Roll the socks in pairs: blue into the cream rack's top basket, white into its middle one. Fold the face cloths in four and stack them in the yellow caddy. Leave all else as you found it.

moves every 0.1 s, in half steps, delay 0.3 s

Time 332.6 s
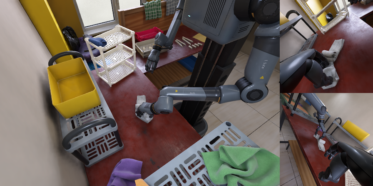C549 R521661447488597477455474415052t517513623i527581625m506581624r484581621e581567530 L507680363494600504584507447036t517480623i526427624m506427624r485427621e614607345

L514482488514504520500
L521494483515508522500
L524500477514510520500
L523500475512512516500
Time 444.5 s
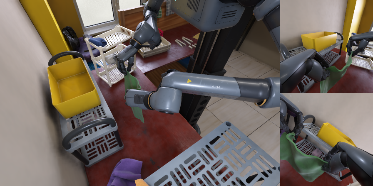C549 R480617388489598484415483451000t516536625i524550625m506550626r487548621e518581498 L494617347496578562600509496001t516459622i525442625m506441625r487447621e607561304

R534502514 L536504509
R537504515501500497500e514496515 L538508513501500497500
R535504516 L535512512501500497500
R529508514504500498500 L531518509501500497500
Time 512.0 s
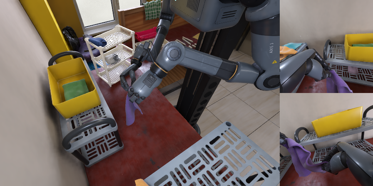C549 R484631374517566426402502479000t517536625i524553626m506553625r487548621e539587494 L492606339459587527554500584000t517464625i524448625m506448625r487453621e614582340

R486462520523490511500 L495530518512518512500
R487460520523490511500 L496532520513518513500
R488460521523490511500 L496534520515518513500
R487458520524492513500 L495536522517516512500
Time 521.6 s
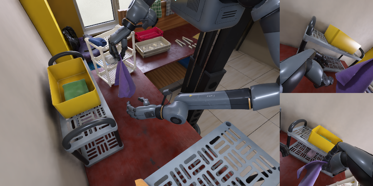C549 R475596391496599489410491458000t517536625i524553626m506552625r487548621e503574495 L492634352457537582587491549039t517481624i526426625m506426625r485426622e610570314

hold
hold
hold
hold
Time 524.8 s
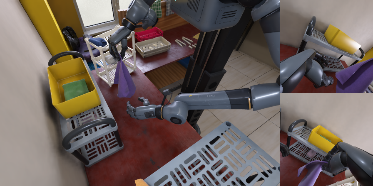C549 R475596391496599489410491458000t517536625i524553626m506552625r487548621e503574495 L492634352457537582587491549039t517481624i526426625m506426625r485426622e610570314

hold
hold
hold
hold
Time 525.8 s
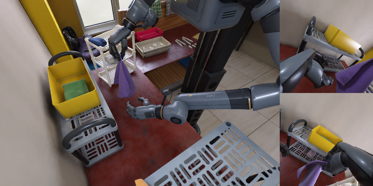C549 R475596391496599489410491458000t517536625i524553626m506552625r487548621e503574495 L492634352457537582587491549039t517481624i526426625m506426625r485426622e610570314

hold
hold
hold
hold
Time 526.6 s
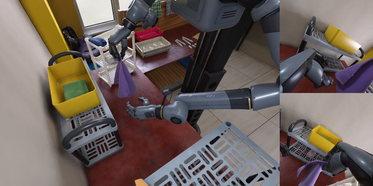C549 R475596391496599489410491458000t517536625i524553626m506552625r487548621e503574495 L492634352457537582587491549039t517481624i526426625m506426625r485426622e610570314

hold
hold
hold
hold
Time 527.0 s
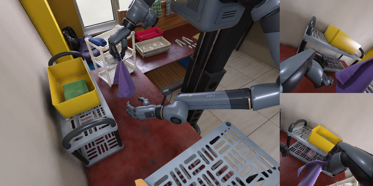C549 R475596391496599489410491458000t517536625i524553626m506552625r487548621e503574495 L492634352457537582587491549039t517481624i526426625m506426625r485426622e610570314

hold
hold
hold
hold
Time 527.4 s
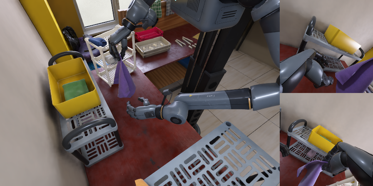C549 R475596391496599489410491458000t517536625i524553626m506552625r487548621e503574495 L492634352457537582587491549039t517481624i526426625m506426625r485426622e610570314

hold
hold
hold
hold
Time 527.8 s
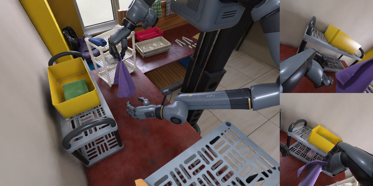C549 R475596391496599489410491458000t516536625i524553626m506552625r487548621e503574495 L492634352457537582587491549039t517481624i526426625m506426625r485426622e610570314

hold
hold
hold
hold
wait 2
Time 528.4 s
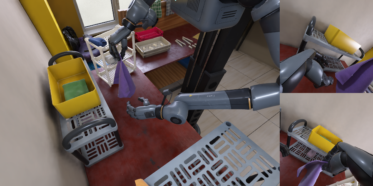C549 R475596391496599489410491458000t516536625i524553626m506552625r487548621e503574495 L492634352457537582587491549039t517481624i526426625m506426625r485426622e610570314

hold
hold
hold
hold
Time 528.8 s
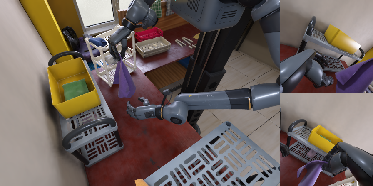C549 R475596391496599489410491458000t516536625i524553626m506552625r487548621e503574495 L492634352457537582587491549039t517481624i526426625m506426625r485426622e610570314

hold
hold
hold
hold
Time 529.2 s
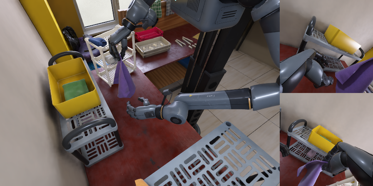C549 R475596391496599489410491458000t516536625i524553626m506552625r487548621e503574495 L492634352457537582587491549039t517481624i526426625m506426625r485426622e610570314

hold
hold
hold
hold
hold
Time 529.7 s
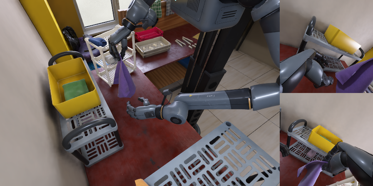C549 R475596391496599489410491458000t516536625i524553626m506552625r487548621e503574495 L492634352457537582587491549039t517481624i526426625m506426625r485426622e610570314

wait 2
R500500500504500500500 L501500497
R498502501508498503500 L501500497500498500500
R498504501514498506500 L503498496
R499504503519498506500e475494477 L504498496500498500500
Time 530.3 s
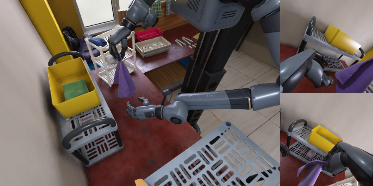C549 R475596391496599489410491458000t516536625i524553626m506552625r487548621e503574495 L492634352457537582587491549039t517481624i526426625m506426625r485426622e610570314

R501504502521496507500 L506498495
R500504500521496507500 L504498496500498500500
R500504500521498507500 L504498494
R501504502521498507500 L504498494498498501500
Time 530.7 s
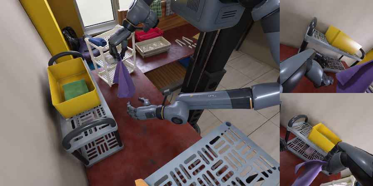C549 R474597392492600500411492456000t516536625i524553626m506552625r487548621e499573492 L493634351456537582586491551039t517481624i526426625m506426625r485426622e611570314

R499504503520496508500 L504498494
R499504503520496508500 L503498496501498502500
R501504502520496508500 L504498496
R501504502521496507500 L504500496500496500500
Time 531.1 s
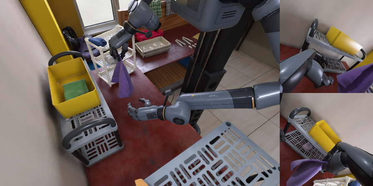C549 R474598393486598516412495453000t516536625i524553626m506552625r487548621e495573486 L494633349455538581585492552039t517481624i526426625m506426625r485426622e612569315

R499506503521496507500 L504498496
R499506503520496508500 L504498496
R499506503520496508500 L504498494500498500500
R501506502520496508500 L504500494
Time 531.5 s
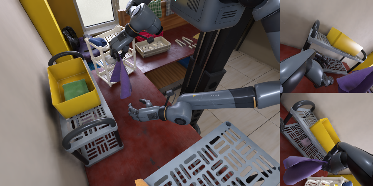C549 R474599394479593530414497450000t516536625i524553626m506552625r487548621e492573481 L495633348453537580584492553039t517481624i526426625m506426625r485426622e613569316

R501504502520496508500 L504498496500498500500
R499506503518496509500e486490480 L504498496
R500504500515496508500 L503498496499498503500
R501504502512498505500
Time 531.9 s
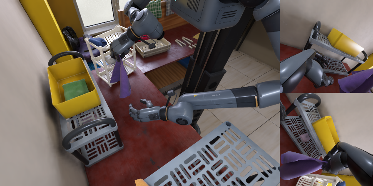C549 R474600395471585544416499446000t516536625i524553626m506552625r487548621e489572475 L496633347452537579583492555039t517481624i526426625m506426625r485426622e615569316

L502500499
hold
hold
L500500500
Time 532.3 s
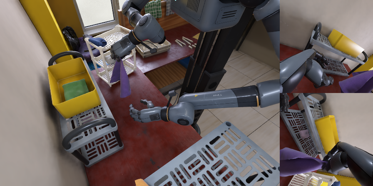C549 R473601396467580550417500445000t516537625i524553626m506552625r487548621e487570472 L496633346451537579583494555039t517481624i526426625m506426625r485426622e616569317

hold
hold
hold
hold
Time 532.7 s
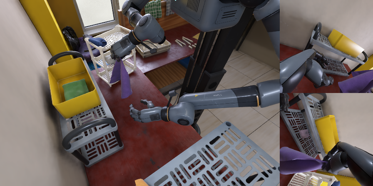C549 R473601396467580550417500445000t516537625i524553626m506552625r487548621e487570472 L496633346451537579583494555039t517481624i526426625m506426625r485426622e616569317

hold
hold
hold
hold
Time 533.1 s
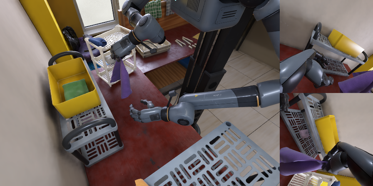C549 R473601396467580550417500445000t516537625i524553626m506552625r487548621e487570472 L496633346451537579583493555039t517481624i526426625m506426625r485426622e616569317

hold
hold
hold
hold
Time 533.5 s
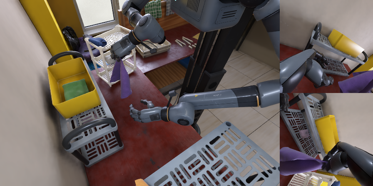C549 R473601396467580550417500445000t516537625i524553626m506552625r487548621e487570472 L496633346451537579583493555039t517481624i526426625m506426625r485426622e616569317

hold
hold
hold
hold
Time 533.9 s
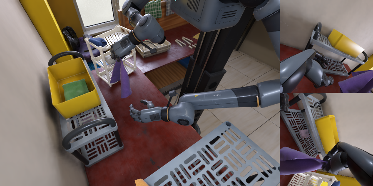C549 R473601396467580550417500445000t516537625i524553626m506552625r487548621e487570472 L496633346451537579583493555039t517481624i526426625m506426625r485426622e616569317

hold
hold
hold
hold
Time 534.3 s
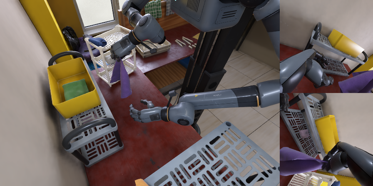C549 R473601396467580550417500445000t516537625i524553626m506552625r487548621e487570472 L496633346451537579583493555039t517481624i526426625m506426625r485426622e616569317

hold
hold
hold
hold
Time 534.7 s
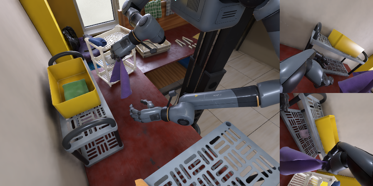C549 R473601396467580550417500445000t516537625i524553626m506552625r487548621e487570472 L496633346451537579583493555039t517481624i526426625m506426625r485426622e616569317

hold
hold
hold
hold
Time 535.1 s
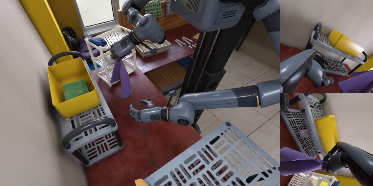C549 R473601396467580550417500445000t516537625i524553626m506552625r487548621e487570472 L496633346451537579583493555039t517481624i526426625m506426625r485426622e616569317

hold
hold
hold
hold
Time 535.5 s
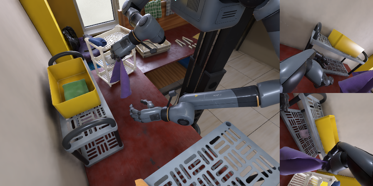C549 R473601396467580550417500445000t516537625i524553626m506552625r487548621e487570472 L496633346451537579583493555039t517481624i526426625m506426625r485426622e616569317

hold
hold
hold
hold
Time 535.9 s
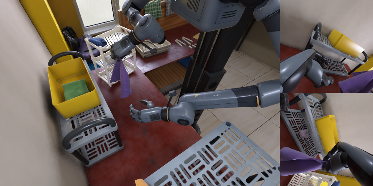C549 R473601396467580550417500445000t516537625i524553626m506552625r487548621e487570472 L496633346451537579583493555039t517481624i526426625m506426625r485426622e616569317

hold
hold
hold
hold
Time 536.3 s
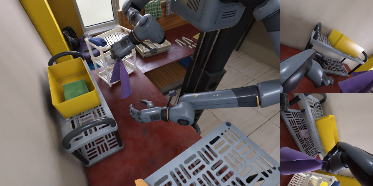C549 R473601396467580550417500445000t516537625i524553626m506552625r487548621e487570472 L496633346451537579583493555039t517481624i526426625m506426625r485426622e616569317

hold
hold
hold
hold
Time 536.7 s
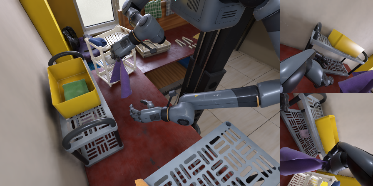C549 R473601396467580550417500445000t516537625i524553626m506552625r487548621e487570472 L496633346451537579583493555039t517481624i526426625m506426625r485426622e616569317

hold
hold
hold
hold
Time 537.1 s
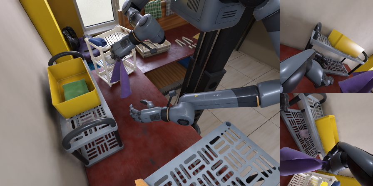C549 R473601396467580550417500445000t516537625i524553626m506552625r487548621e487570472 L496633346451537579583493555039t517481624i526426625m506426625r485426622e616569317

hold
hold
hold
hold
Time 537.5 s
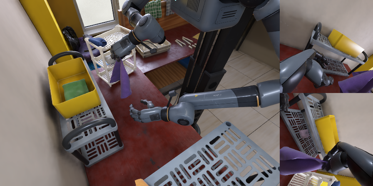C549 R473601396467580550417500445000t516537625i524553626m506552625r487548621e487570472 L496633346451537579583493555039t517481624i526426625m506426625r485426622e616569317

hold
hold
hold
hold
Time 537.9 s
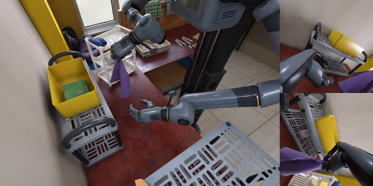C549 R473601396467580550417500445000t516537625i524553626m506552625r487548621e487570472 L496633346451537579583493555039t517481624i526426625m506426625r485426622e616569317

hold
hold
R499498498496500496500
R499496498489502492500
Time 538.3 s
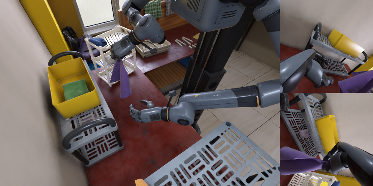C549 R473601396467580550417500445000t516537625i524553626m506552625r487548621e487570472 L496633346451537579583493555039t517481624i526426625m506426625r485426622e616569317

R497494499483506488500
R496492497477508485500
R496494497476508483500
R496494497476508483500
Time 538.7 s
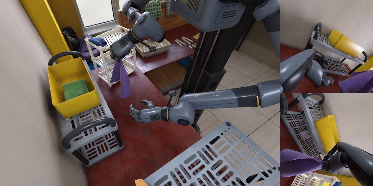C549 R473600395472585545416501446000t516537625i524553626m506552625r487548621e489571474 L496633346451537579583493555039t517481624i526426625m506426625r485426622e616569317

R496494497474510484500
R499492498474510484500
R497494499476510483500e516506523
R497494499477512485500
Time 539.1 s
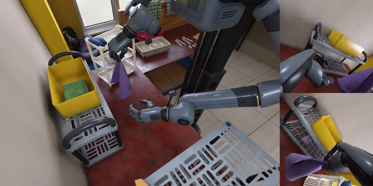C549 R473599394487595529412502452000t516537625i524553626m506552625r487548621e493573480 L496633346451537579583493555039t517481624i526426625m506426625r485426622e616569317

R496494497475512486500
R496496497475512486500
R497496499475514486500
R497496499475514486500
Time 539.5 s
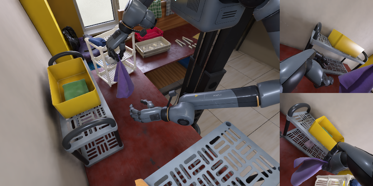C549 R473598393499599514409505458000t516537625i524553626m506551624r487548621e495575483 L496633346451537579583493555039t517481624i526426625m506426625r485426622e616569317

R497496499476514487500
R496496502478516486500
R496496502478516486500
R497498499476518487500
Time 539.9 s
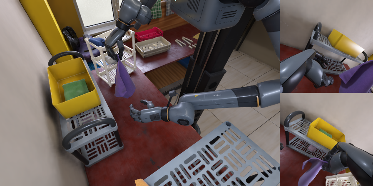C549 R473597392511599493406509467000t516537625i524553626m506551624r487548621e503578489 L496633346451537579583493555039t517481624i526426625m506426625r485426622e616569317

R499498498477518489500e531508514
R499498498477518489500
R498498501477518489500
R498498501479520488500
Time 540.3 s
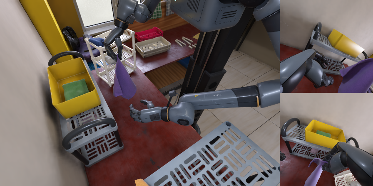C549 R472597391519595476404513476000t516537625i524553626m506551624r487548621e508580491 L496633346451537579583493555039t517481624i526426625m506426625r485426622e616569317

R498498501479520490500
R500500500479520490500
R500500500479522490500
R500498500479522490500
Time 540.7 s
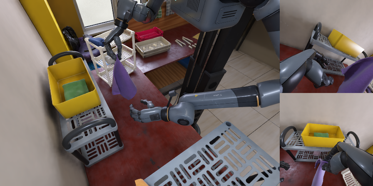C549 R472596390522588458403518487000t516537625i524553626m506551624r487548621e516582493 L496633346451537579583493555039t517481624i526426625m506426625r485426622e616569317

R500498500479522493500
R500500500481522494500
R500500500484518495500
R499500498488514495500
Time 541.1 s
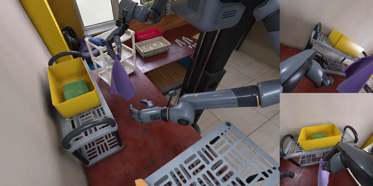C549 R472595390520577440403525501000t516537624i524553626m506551624r487548621e527586493 L496633346451537579583493555039t517481624i526426625m506426625r485426622e616569317

R500500500495508498500
hold
hold
hold
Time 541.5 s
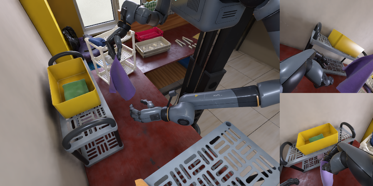C549 R471595389516571432405529509000t516537624i524553626m506551624r487548621e532587493 L496633346451537579583494555039t517481624i526426625m506426625r485426622e616569317

hold
hold
hold
hold
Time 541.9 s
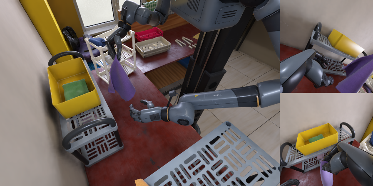C549 R471595390515571432405529509000t516537624i524553626m506551624r487548621e533587493 L496633346451537579583493555039t517481624i526426625m506426625r485426622e616569317

hold
hold
hold
hold
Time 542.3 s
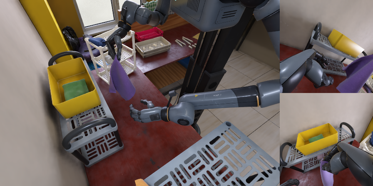C549 R471595389515571432405529509000t516537624i524553626m506551624r487548621e533587493 L496633346451537579583493555039t517481624i526426625m506426625r485426622e616569317

hold
R500500500499500498500
hold
hold
hold
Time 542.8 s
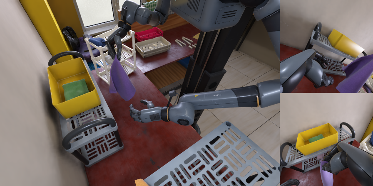C549 R471595389515571431405529509000t516537624i524553626m506551624r487548621e533587493 L496633346451537579583493555039t517481624i526426625m506426625r485426622e616569317

hold
hold
hold
hold
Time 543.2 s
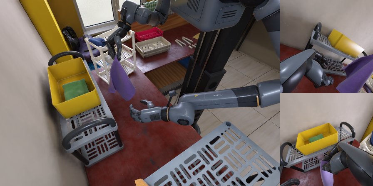C549 R471595389516571431405529509000t516537624i524553626m506551624r487548621e533587493 L496633346451537579583493555039t517481624i526426625m506426625r485426622e616569317

hold
hold
hold
hold
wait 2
